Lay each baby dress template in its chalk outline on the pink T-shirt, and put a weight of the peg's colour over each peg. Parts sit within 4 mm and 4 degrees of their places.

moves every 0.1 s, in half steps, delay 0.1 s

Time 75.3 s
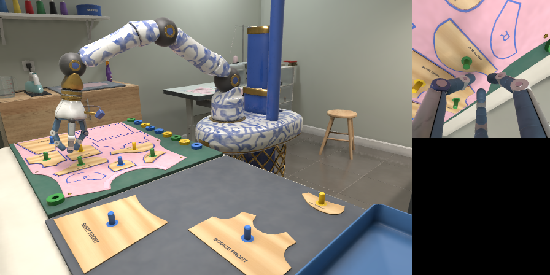C518 R401572452486598485451480415025t500479646i518510646m482510647e473485508

R591498444503488495500
R591500444504488497500
R593500444504490497500
R593498444503490495500
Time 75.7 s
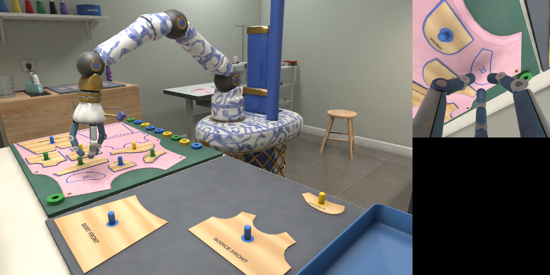C518 R421572440489598486458483411025t500479646i518510646m482510647e482481503

R593500444503488495500
R591500444504488497500
R591500444502488498500
R593500444502488498500
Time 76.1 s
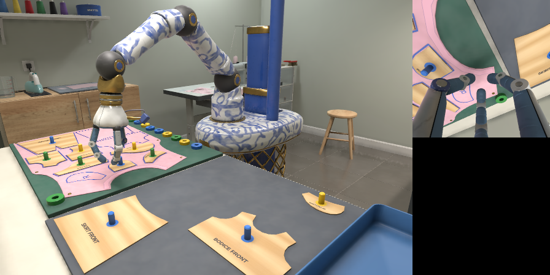C518 R442572427492599488466486407025t500479646i518510646m482510647e490480497

R593498444504488497500
R593498442504488497500
R593500442504488497500
R591500444504488497500
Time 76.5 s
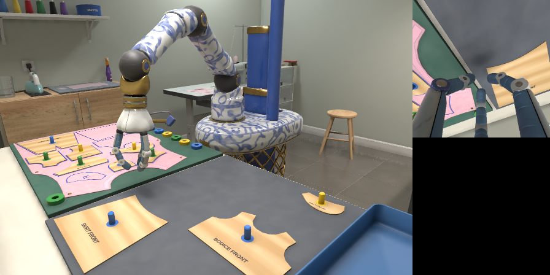C518 R462572414495599490474489404025t500479646i518510646m482510647e497483490

R593500444502490500500
R593500444502490500500
R593500444504488497500
R591500442504488497500
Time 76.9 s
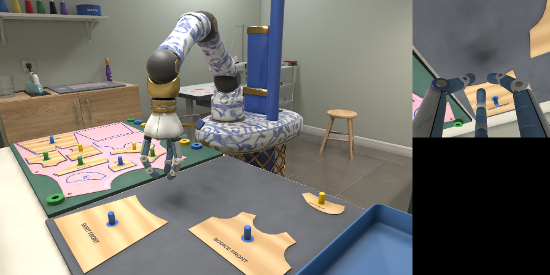C518 R482572402497600492482492402025t500479646i518510646m482510647e506489482

R583500447502490500500
R572500455502490500500
R556500466
R539502476500496500500
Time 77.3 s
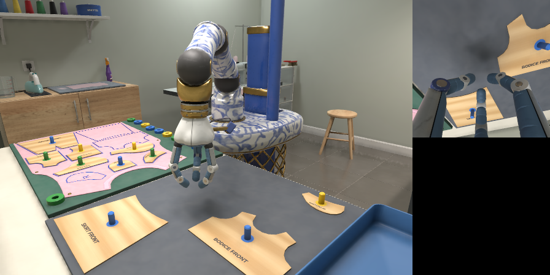C518 R499572391498600495490495401025t500479646i518510646m482510647e513500474

R521500489500496500500
hold
hold
hold
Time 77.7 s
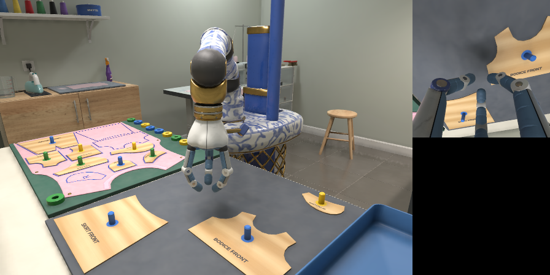C518 R503572389498600495492495400025t500479646i518510646m482510647e514502473

hold
B500505500
B500514500
B500525500
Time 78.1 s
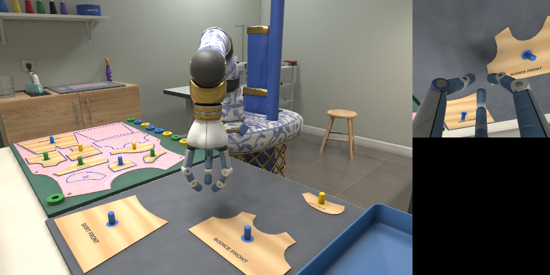C518 R504572388498600495492495400025t500479646i518510646m482510647e516502471

B499533501
B499539501
B500540501
B500538500
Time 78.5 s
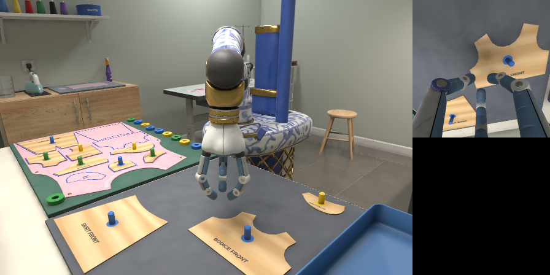C518 R514572376498600495492495400025t500479646i518510646m482510647e527502458

B499533500
B499525500
B500515501
hold
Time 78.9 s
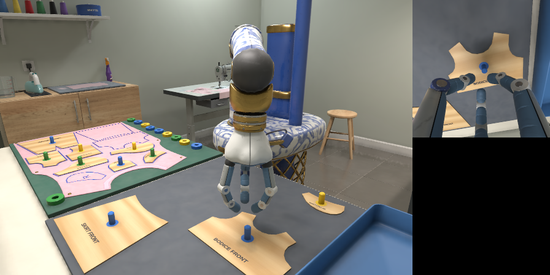C518 R523572366498600495492495400025t500479646i518510646m482510647e534502450

hold
hold
hold
R500520500
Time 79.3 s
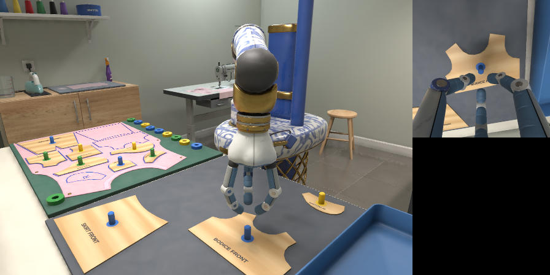C518 R523572366498600495492495400025t500479646i518510646m482510647e534502450

R498540500500502498500
R498552498
R498554498500500498500t500502500i498499500m503498500
R500540500t500505500i496498500m504497500
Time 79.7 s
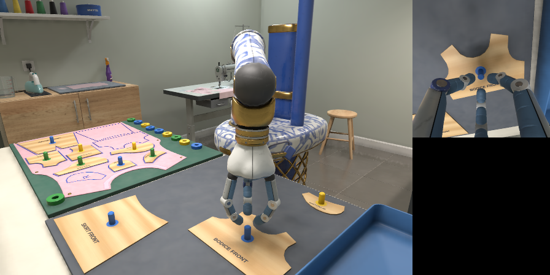C518 R523581366499600495491495401025t500479646i518510646m482510647e533505449

R500520500m505497500
Rt500505500i496497500m505497500
R500502500t500505500i496497500m505497500
Ri496497500m505497500
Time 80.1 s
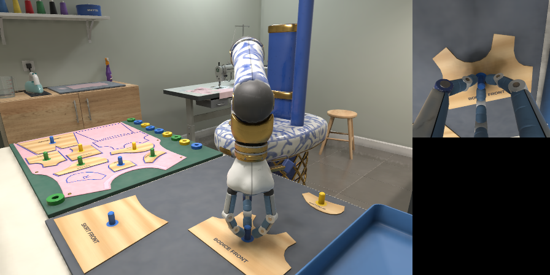C518 R523585366499600495491495401014t500485646i514508647m487507647e533506448

Rt500505500i496498500m503499500
R500496500t500502499i497499499m504498498
R500480500t500505497i493496496m508496495
R499460504500502500500t500507496i490494494m511493493
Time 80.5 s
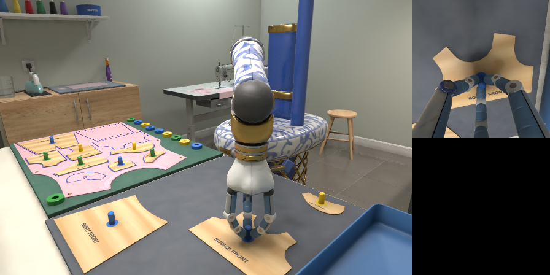C518 R523585366499600495491495401010t500487647i512507647m489507648e533506449

R490442516500506500500t500507496
R478434531500510500500
R462450556500516498500t500506497i492496495m509495495
R447470577502522498500t500507497i491495495
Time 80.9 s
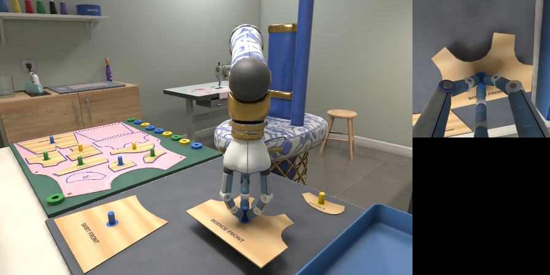C518 R520573371499600495486494401009t500488646i511506647m490506647e531493455

R440484586502524500500
R442494587502524500500m510494494
R442498589500526500500
R440498588500526500500
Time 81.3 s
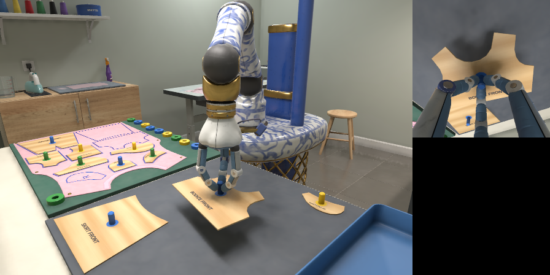C518 R508570389499600495468495405009t500488646i511506646m490506647e527477468

R440498588502526500500
R440500588502526500500
R440500588502524500500
R442498587502524500500
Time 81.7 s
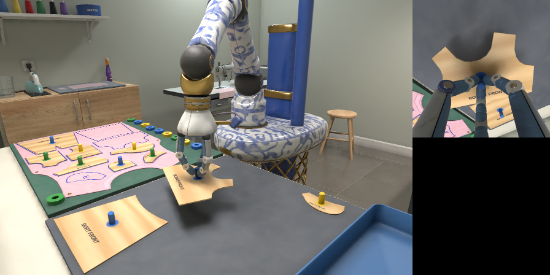C518 R495570408498600495450495413008t500488646i511506646m490506647e524469479

R442498587502526500500
R442498587502526500500
R442500585500526500500
R442500585500526500500
